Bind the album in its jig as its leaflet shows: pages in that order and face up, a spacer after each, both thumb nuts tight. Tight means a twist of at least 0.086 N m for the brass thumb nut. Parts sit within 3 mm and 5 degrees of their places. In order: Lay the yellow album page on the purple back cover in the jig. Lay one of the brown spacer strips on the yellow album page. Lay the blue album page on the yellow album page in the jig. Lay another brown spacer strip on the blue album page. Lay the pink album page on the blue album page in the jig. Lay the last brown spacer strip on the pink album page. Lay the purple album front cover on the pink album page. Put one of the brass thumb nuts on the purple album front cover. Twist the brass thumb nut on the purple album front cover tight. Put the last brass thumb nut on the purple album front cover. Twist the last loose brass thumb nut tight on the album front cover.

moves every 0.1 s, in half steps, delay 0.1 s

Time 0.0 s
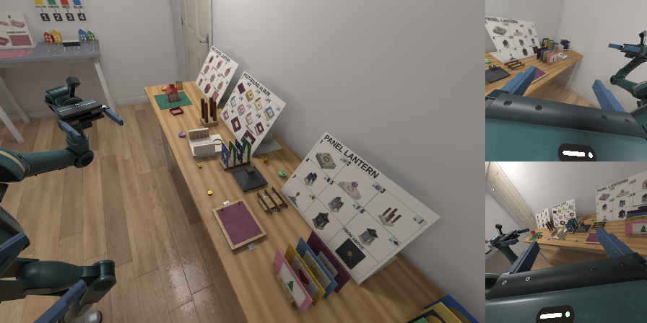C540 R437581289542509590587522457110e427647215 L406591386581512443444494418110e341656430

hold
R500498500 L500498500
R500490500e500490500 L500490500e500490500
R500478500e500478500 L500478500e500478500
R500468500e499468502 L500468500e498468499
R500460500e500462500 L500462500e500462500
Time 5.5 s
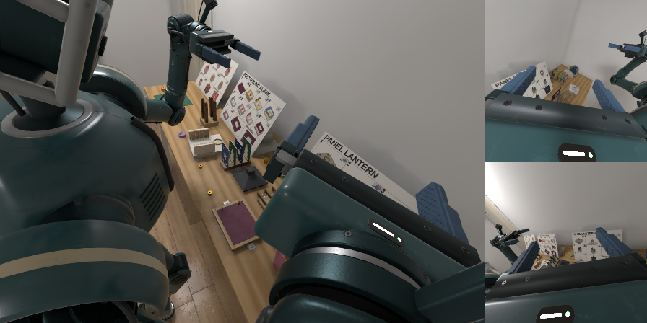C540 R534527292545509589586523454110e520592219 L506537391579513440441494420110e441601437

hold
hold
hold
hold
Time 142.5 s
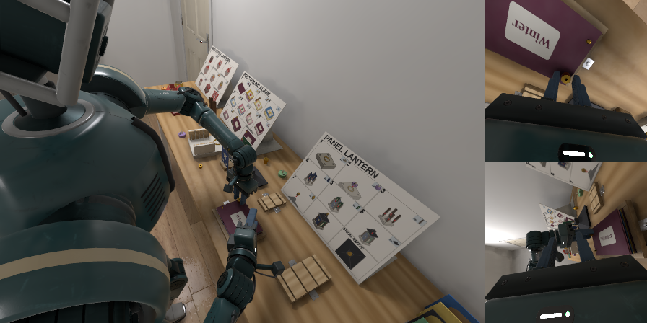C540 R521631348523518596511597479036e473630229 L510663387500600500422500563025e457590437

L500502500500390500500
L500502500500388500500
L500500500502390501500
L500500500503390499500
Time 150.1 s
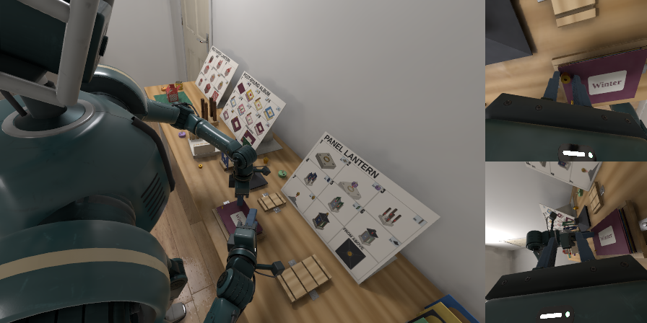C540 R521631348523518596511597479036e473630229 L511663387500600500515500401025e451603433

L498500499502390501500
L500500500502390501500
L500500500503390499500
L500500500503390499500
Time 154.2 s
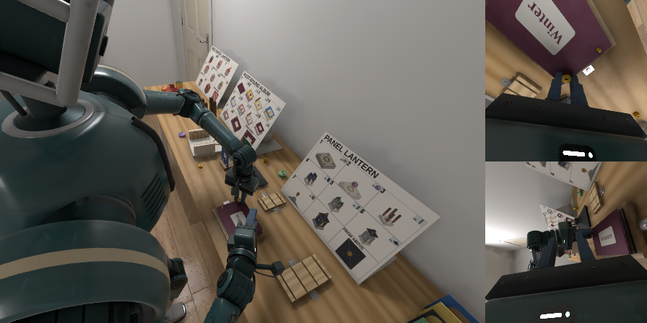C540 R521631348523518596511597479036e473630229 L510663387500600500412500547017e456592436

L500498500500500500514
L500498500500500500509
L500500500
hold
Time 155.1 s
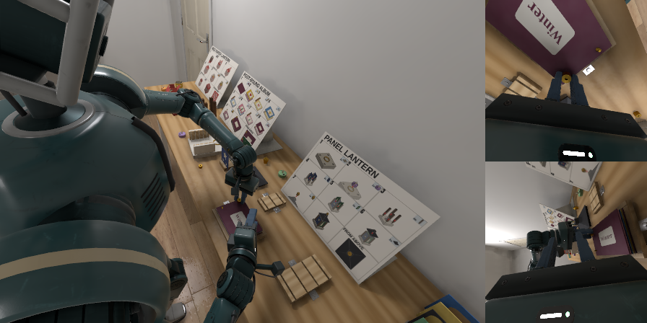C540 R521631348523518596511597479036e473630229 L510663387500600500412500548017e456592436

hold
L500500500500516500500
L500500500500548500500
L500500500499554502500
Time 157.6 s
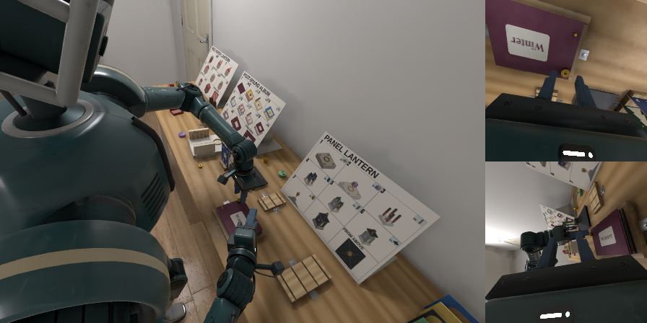C540 R521631348523518596511597479036e473630229 L510657387500600500450500586036e457587438

L475488530505420498500
L467498538506418496500
L466502541507418494500
L463504542507418494500e455492517
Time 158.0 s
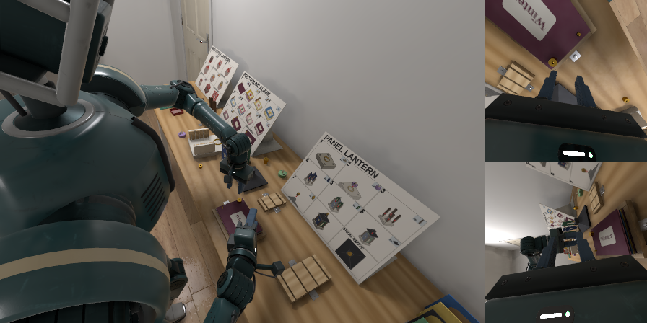C540 R521631348523518596511597479036e473630229 L504655394501600504410499543036e450586441

L463502542508418493500
L463500542508418493500
L463500542506416492500
L465500543507418490500
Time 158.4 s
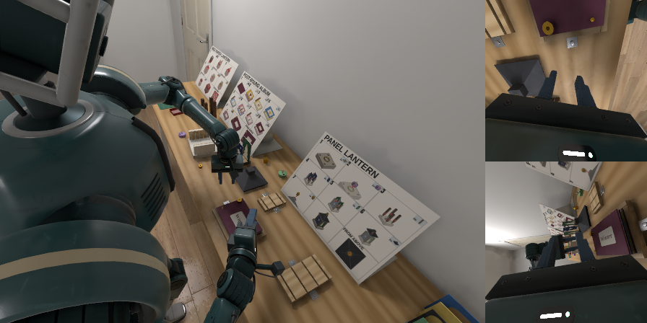C540 R521631348523518596511597479036e473630229 L496655404502600510402504483036e440585445

L465500543508418488500
L463500542508418488500
L463500542506418487500
L464500541507418485500
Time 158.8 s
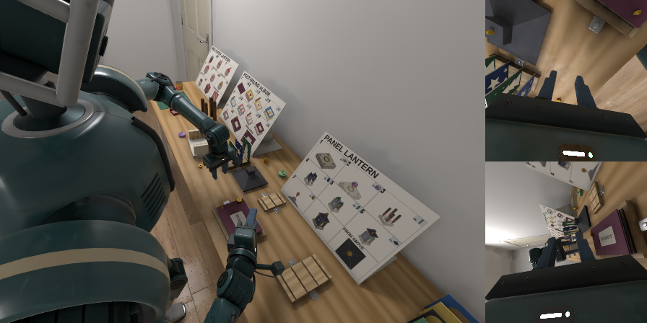C540 R521631348523518596511597479036e473630229 L488655413503599515431513429036e429583447

L465500543506418483500
L463500542506420483500
L463498542506420483500
L464498541504420482500
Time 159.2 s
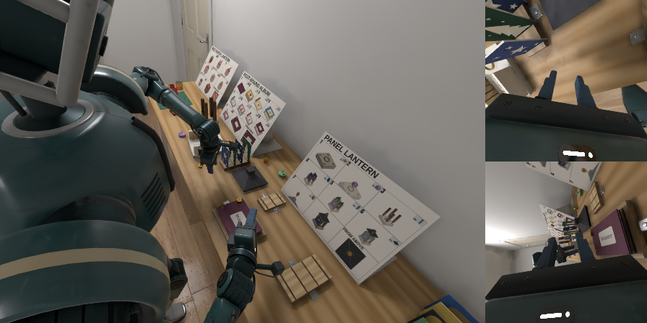C540 R521631348523518596511597479036e473630229 L480655422504598521487521403036e418579448

L466500541505420480500
L465500543506420478500
L463498542506422478500
L464500541506422478500
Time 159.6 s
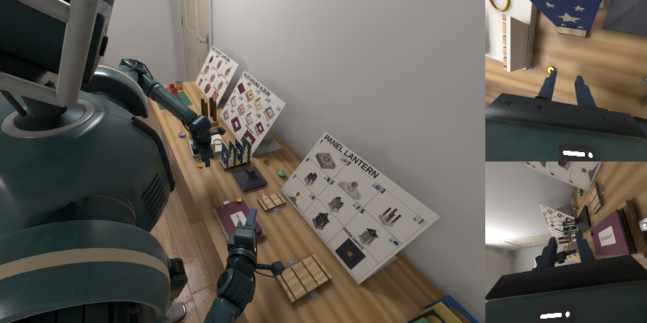C540 R521631348523518596511597479036e473630229 L473655432505596526547521414036e409573447

L468504536505420476500
L474510532503420475500
L477518527501420474500
L482522520500428476500
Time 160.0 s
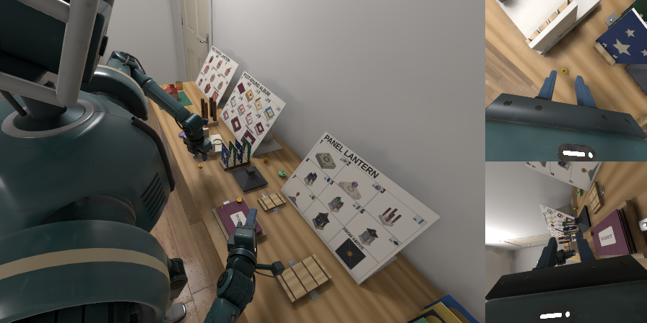C540 R521631348523518596511597479036e473630229 L467656439505595530590509457036e403567446

L487518514502456486500
L492512507503484495500
L498506504
L499504502
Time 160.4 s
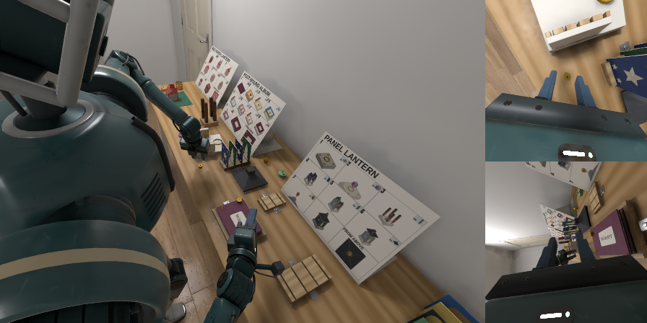C540 R521631348523518596511597479036e473630229 L464660442505595532599500484036e402567446

hold
L500500500
hold
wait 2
L505522498
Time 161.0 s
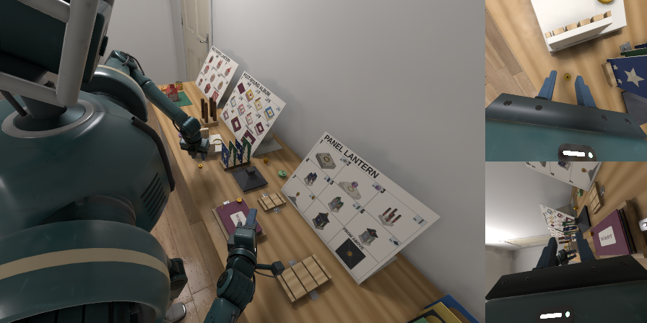C540 R521631348523518596511597479036e473630229 L464660442505595532599500483036e402567446

L510542498
L510542498
L505530498
L501522498
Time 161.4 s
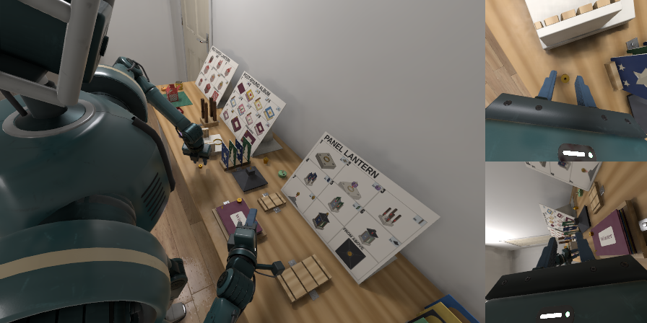C540 R521631348523518596511597479036e473630229 L466667442505595532599500483036e405572446

L500518500
L500510500
L500504500
hold
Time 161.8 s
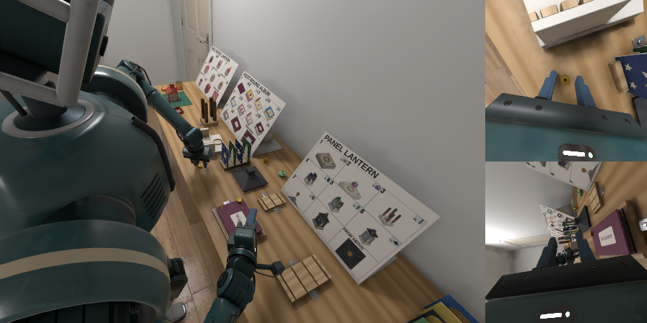C540 R521631348523518596511597479036e473630229 L466671441505595532599500483036e406575446

hold
L500500500500500500473
hold
hold
hold
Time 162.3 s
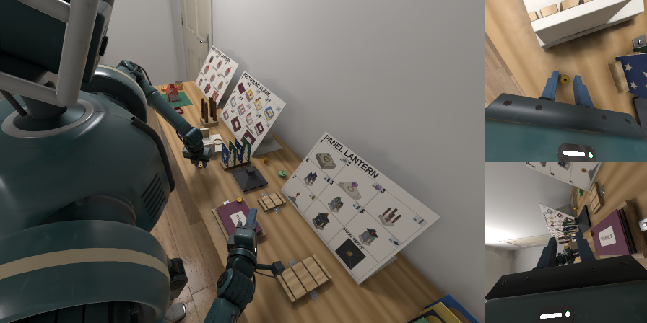C540 R521631348523518596511597479036e473630229 L466671441505595532599500483025e406575446

hold
hold
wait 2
L500486500
L501472498499506502500
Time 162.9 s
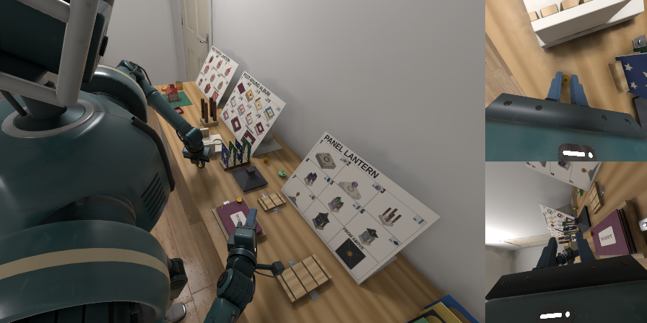C540 R521631348523518596511597479036e473630229 L466671441505595532599500483017e406575446

L508454488498530508500
L514442474497556516500
L522436457494570517500
L528440443492572514500
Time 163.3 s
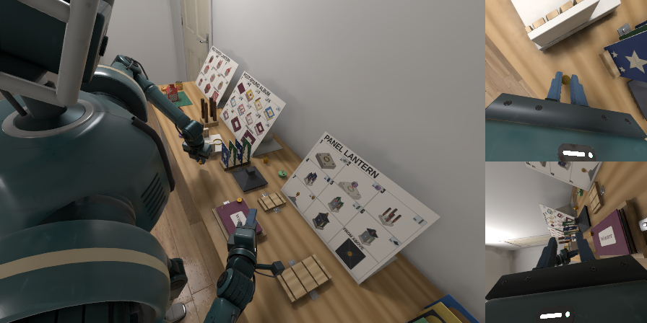C540 R521631348523518596511597479036e473630229 L467661439507595530592506462017e404570446

L534452430489574510500
L538468421487576509500
L544484414487576505500e532522506
L546496409487576500500e543526507
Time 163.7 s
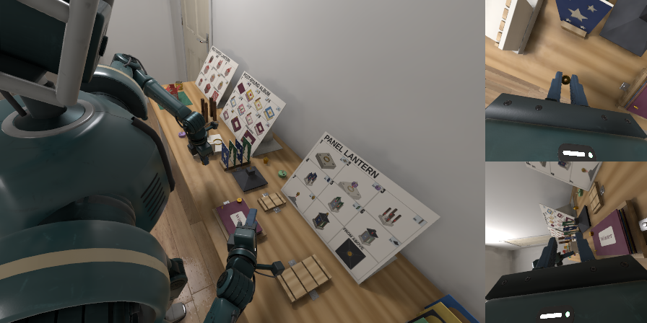C540 R521631348523518596511597479036e473630229 L474651424512598518557508418017e405570447

L548500405488578497500
L546502404490578493500
L546500404492576490500
L544500408492574488500
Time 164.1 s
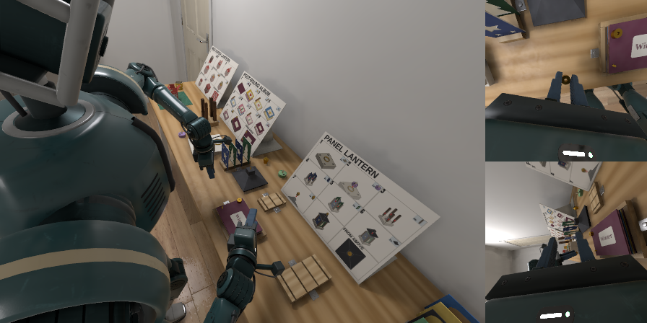C540 R521631348523518596511597479036e473630229 L484650403519598501502501400017e416577448

L542506414495576487500
L534514425498570486500
L524514447497542488500
L514512469496514494500
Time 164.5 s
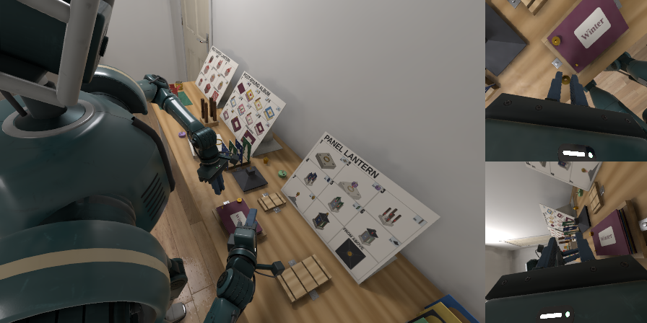C540 R521631348523518596511597479036e473630229 L493651385525596486449501414017e427586446

L508508484496502498500
L503504495
L501502498
hold
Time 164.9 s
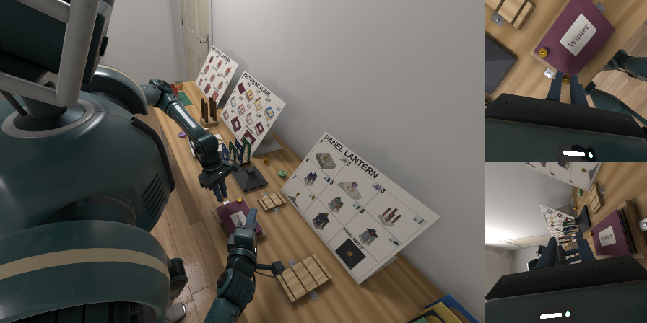C540 R521631348523518596511597479036e473630229 L495653380527595482443500418017e430588445

hold
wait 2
L507512490
L513522482
L507524485
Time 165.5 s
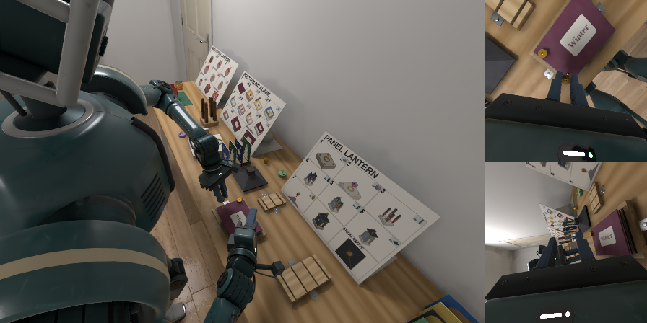C540 R521630348523518596512597479036e473630229 L495654379527595482443500418017e431590444

L498520495e503506497
L496516500e500498500
L497512501
L497510501
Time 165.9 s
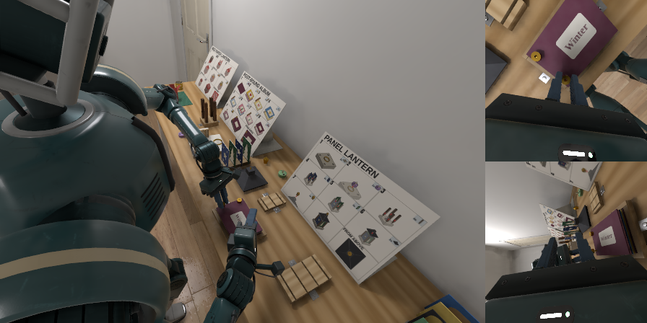C540 R521630348523518596511597479036e473630229 L496659377527595482443500418017e433592443

L497510501
L497512501
L497514501
hold
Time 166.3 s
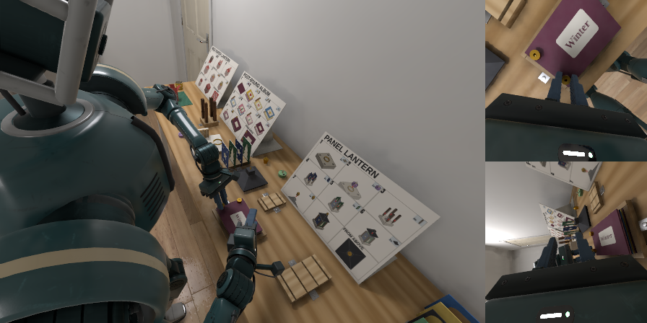C540 R521631348523518596511597479036e473629229 L496661378527595482443500418017e432592443

hold
L500500500
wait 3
L500500500500500500515
L500500500500500500512
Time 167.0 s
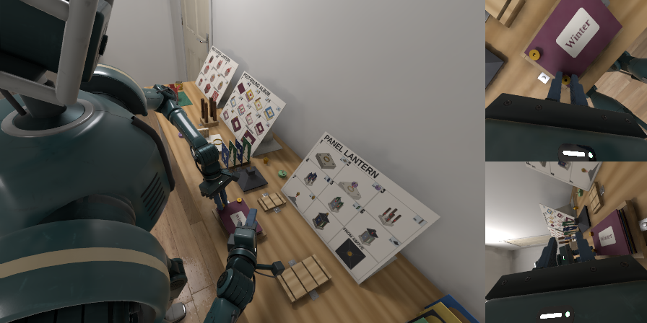C540 R521631348523518596511597479036e473629229 L496661378527595482443500418017e432592443

hold
hold
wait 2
L500502500502496505500
L498504499506488516500
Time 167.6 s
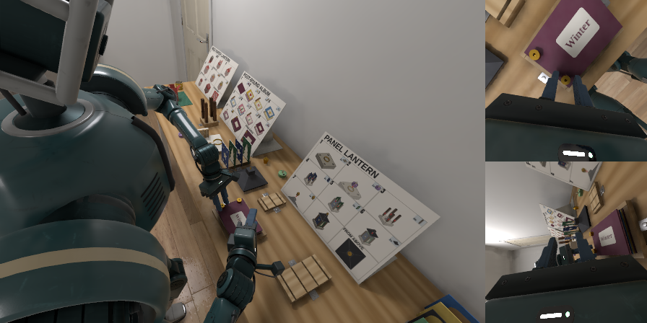C540 R521631348523518596511597479036e473629229 L495661378527595482443500418029e432592443

L498506499509474524500
L499506502510460527500
L499504502509446528500
L499502502512434527500
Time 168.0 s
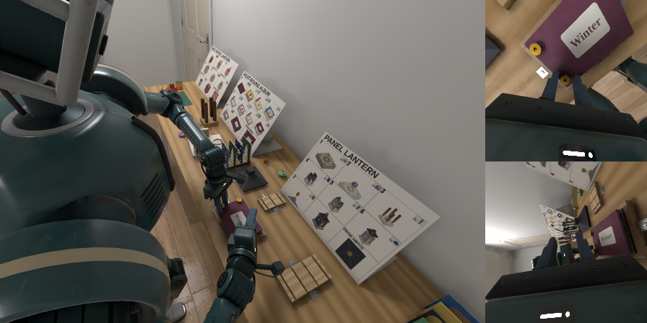C540 R521631348523518596511597479036e473629229 L495662378514599491460497409029e439596440

L497502501512424523500
L498500499506416511500
L500500500503412503500
L500502500502410501500e493516492
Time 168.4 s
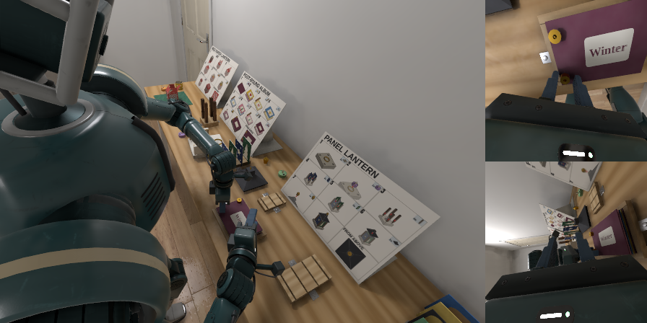C540 R521631348523518596511597479036e473629229 L495663378500600500515500401029e445602435

L500502500500410500500
L500500500501412498500
L500500500503412499500
L500500500502410501500
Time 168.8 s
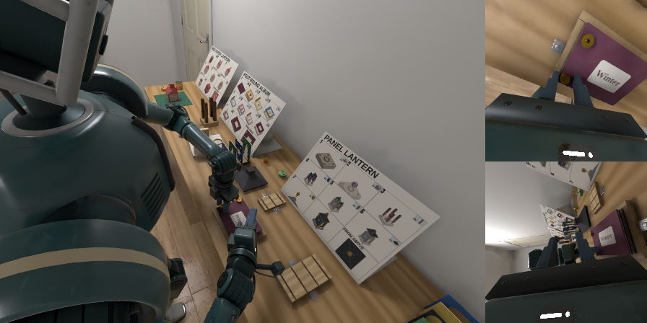C540 R521631348523518596511597479036e473629229 L495663378500600500573500432029e443606433

L500500500502410501500
L500500500503412499500
L500500500501424498500
L500500500500458500500
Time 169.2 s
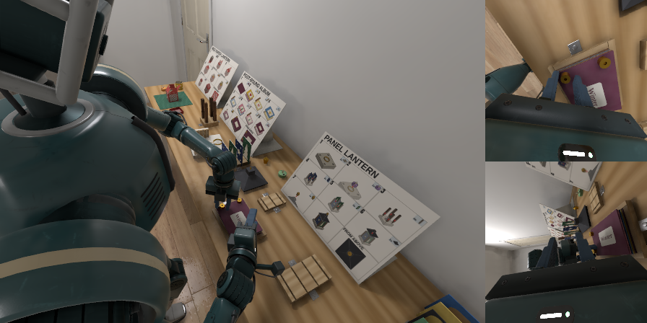C540 R521631348523518596511597479036e473629229 L495663378500600500600500493029e440611430

hold
hold
L498500499500502500480
L497500501500508500500
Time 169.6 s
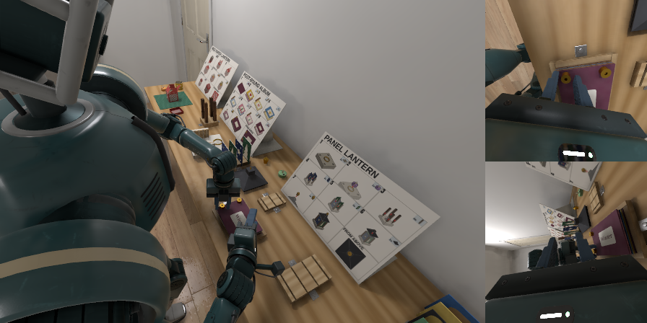C540 R521631348523518596511597479036e473629229 L495663378500600500599500511029e439612429

L499502502500546500500
L500502500498588499500
L502502501497606501500
L502502501497610501500e520468518
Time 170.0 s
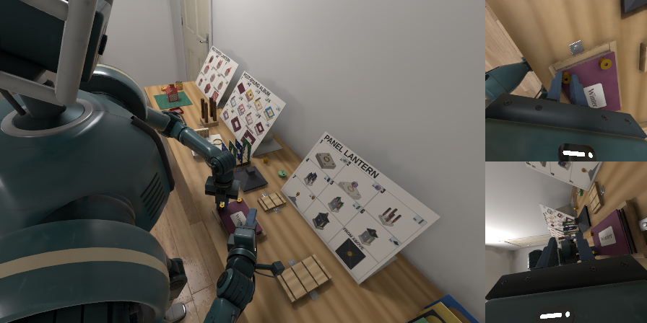C540 R521630348523518596512597479036e473629229 L495663378500600500597500477017e440610431

L502502501498612499500
L502502501498612499500
L502502501497610501500
L503502499498610499500
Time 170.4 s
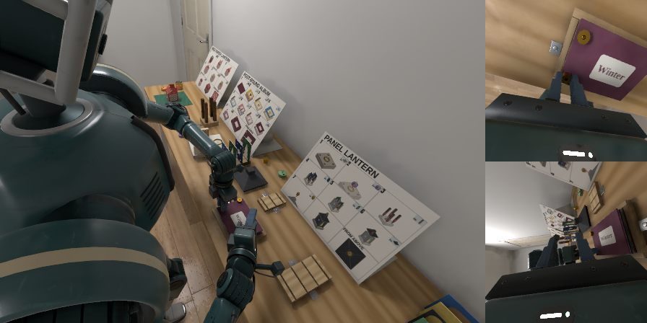C540 R521631348523518596511597479036e473629229 L495663378500600500548500412017e444604434

L503502499498612499500
L503502499498612499500
L503502499497610501500
L501500498497610501500e518474508
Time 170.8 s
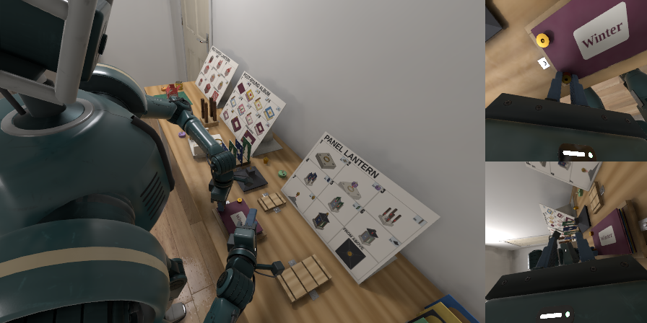C540 R521631348523518596511597479036e473629229 L495663378500600500467500405017e447599436

L501500498497610501500
L502500496497610501500
L502500496497612501500
L500500496497610501500
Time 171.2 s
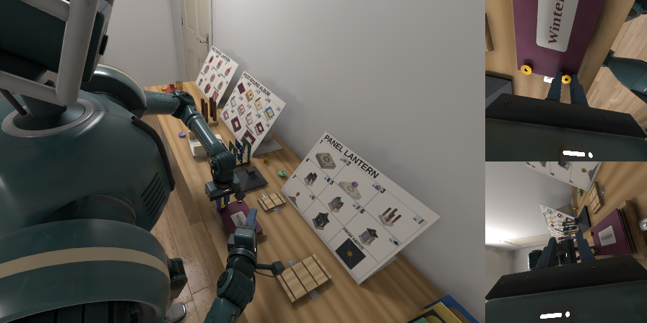C540 R521631348523518596511597479036e473629229 L495663379500600501408500460017e451593438

L500500496497610501500
L500500496497610501500e518474504
L499500497497612501500
L499500497499612502500
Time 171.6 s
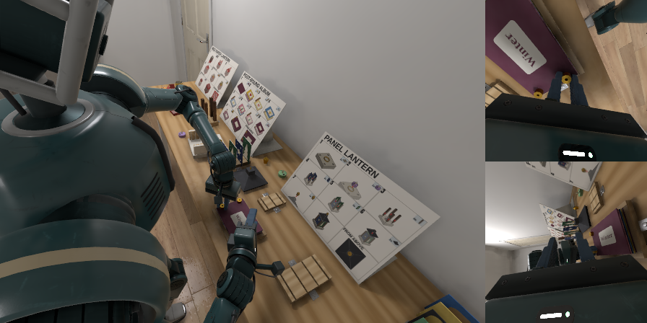C540 R521631348523518596511597479036e473630229 L495663379501600501409500541017e454588439

L499500497499610502500
L501500498499610502500
L500500500499612502500
L500500500499612502500
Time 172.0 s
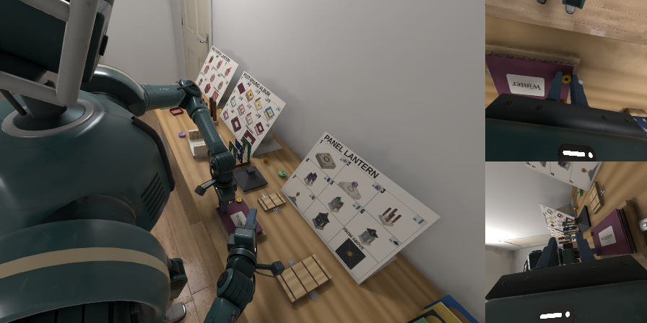C540 R521631348523518596511597479036e473630229 L495663378500600500469500595017e457584439

L500500500499612502500
L500500500499602502514e518472499
L500500500500564500508
L502500501500522500500
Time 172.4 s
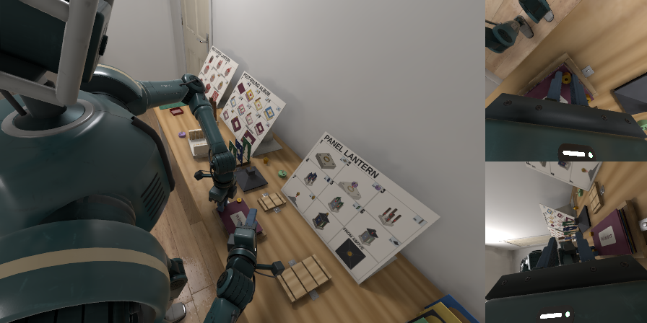C540 R521630348523518596511597479036e473630229 L495663378500600500549500587022e461579439

L500500500
L500500500500492500500
L500498500500454500500
L500498500500412500500
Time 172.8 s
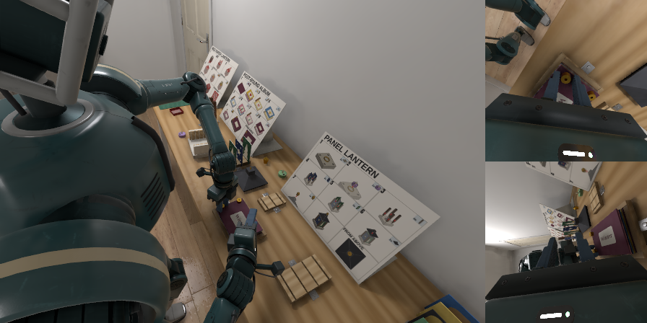C540 R521631348523518596511597479036e473630229 L495663378500600500556500583025e462578438

L499500502500392500500
L499502502503390499500
L500500500503388499500
L498500499500388500500
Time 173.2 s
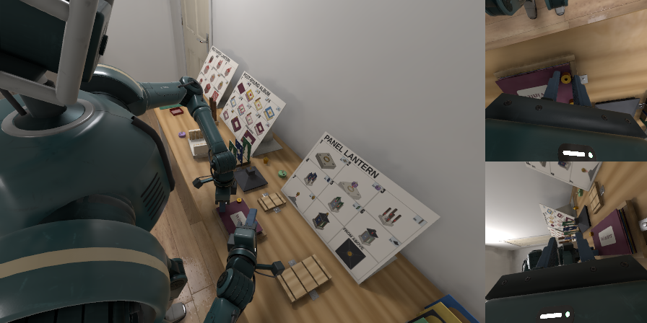C540 R521631348523518596511597479036e473630229 L495663378500600500486500599025e458583439

L500500500500388500500
L500500500503390499500
L500500500503388499500e488520497
L500500500501390498500
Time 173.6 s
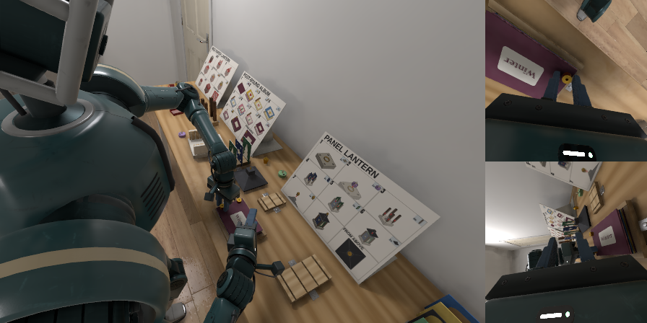C540 R521631348523518596511597479036e473630229 L495663378500600500417500555025e455588439

L500502500501390498500
L498502499500390500500
L500500500502388501500
L500500500503388499500
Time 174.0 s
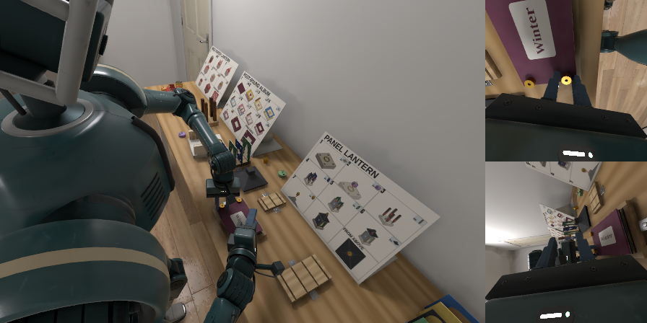C540 R521631348523518596511597479036e473629229 L495663378500600500403500476025e451593438

L500500500503388499500e489518495
L498500499501390498500
L501500498501390498500
L500500500502390501500
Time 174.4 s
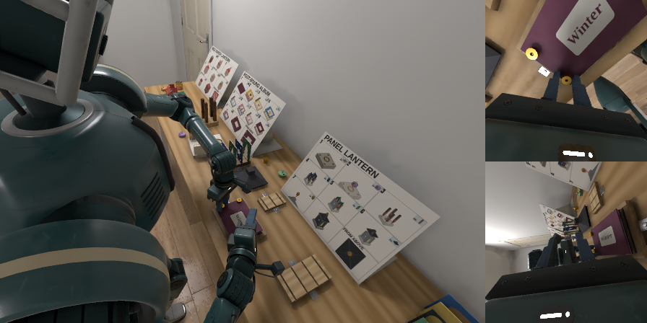C540 R521631348523518596511597479036e473629229 L495663378500600500453500412025e448597437

L500500500502390501500
L500502500503390499500
L500502500503390499500
L498500499501388498500
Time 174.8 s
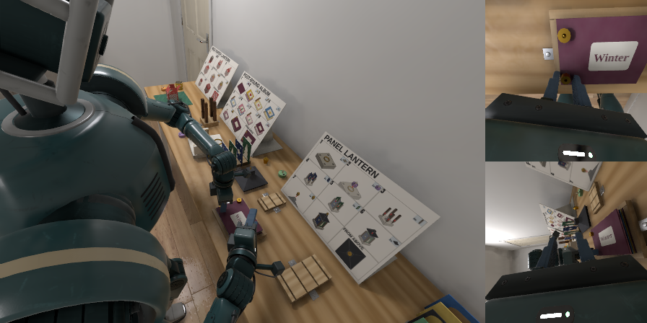C540 R521631348523518596511597479036e473629229 L495663378500600500534500406025e445603434

L500500500503388499500e487520490
L500500500502390501500
L500500500502390501500
L498500499503398499500
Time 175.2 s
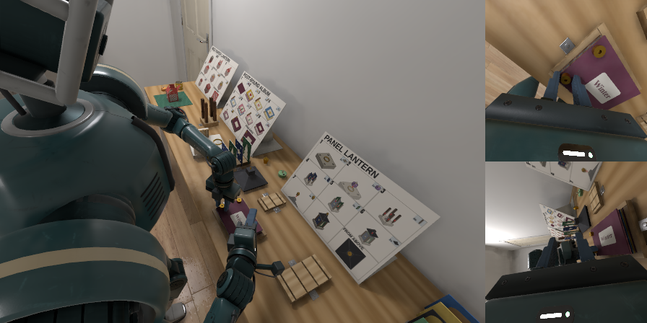C540 R521631348523518596511597479036e473629229 L495663378500600500593500463025e442608432

L500500500501436498500
hold
L500500500500498500500
hold
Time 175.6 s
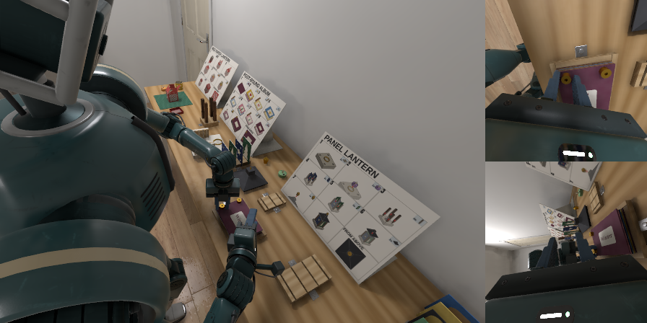C540 R521631348523518596511597479036e473629229 L495663378500600500599500511025e439612429

L500500500500500500484
hold
hold
hold
L500500500500508500500
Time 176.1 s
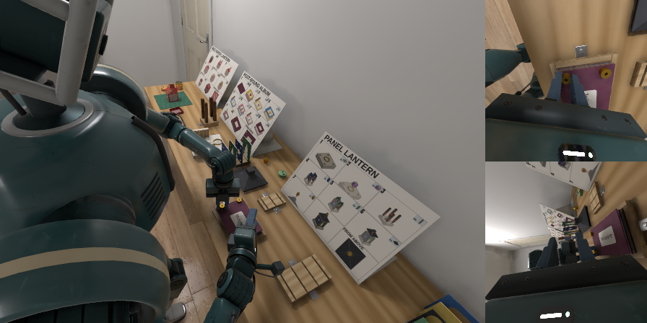C540 R521631348523518596511597479036e473629229 L495663378500600500599500511017e439612429

L500500500500546500500
L500500500499588502500
L500500500499608502500
L500500500497612501500
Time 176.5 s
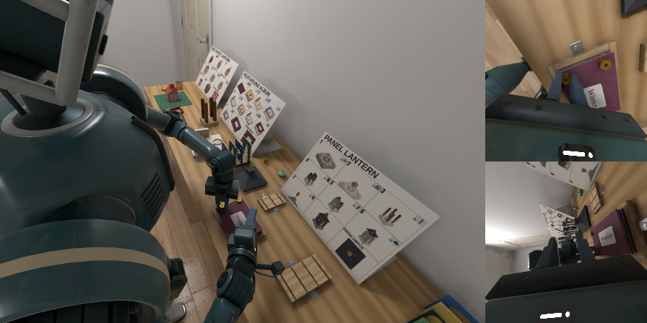C540 R521631348523518596511597479036e473629229 L495663378500600500597500478017e441609431

L500500500497610501500
L500500500499610502500
L500500500499612502500
L502500501497610501500e518470513
